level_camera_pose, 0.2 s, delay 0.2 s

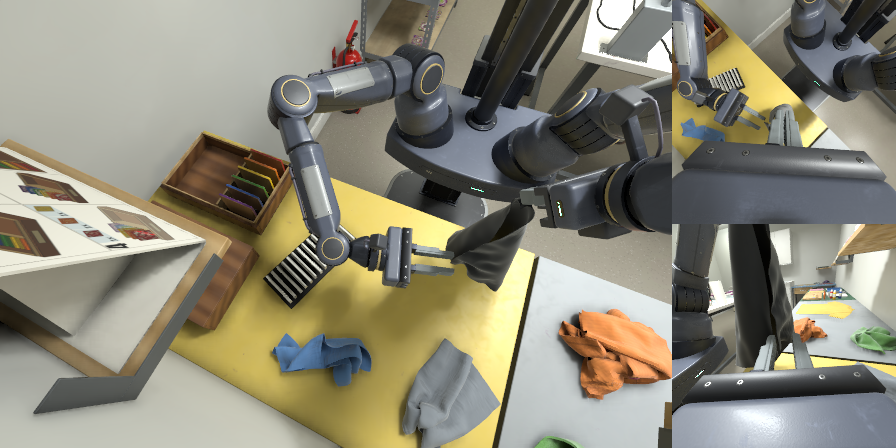R 192 600 188, 99 4 -14, -14 0 -99, 23. L 258 391 218, -15 86 49, 96 1 28, 2. Base. Camera 801, -4 91 42, 100 4 0
R548650297599504486486500401023 L565598304485586549596501528002 B500500500

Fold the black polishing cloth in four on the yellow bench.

L564598304485586549596501528003
